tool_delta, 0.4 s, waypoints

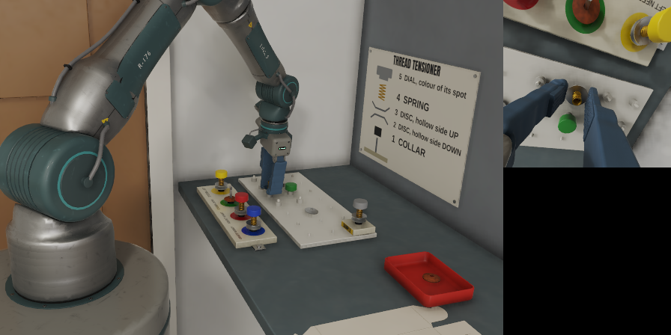R 53 479 1236, -5 99 13, -35 -13 93, 31. Base. Camera 517, 1 33 94, 100 -2 0

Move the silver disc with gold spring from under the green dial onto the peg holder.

R500499506500500500495 B500500500
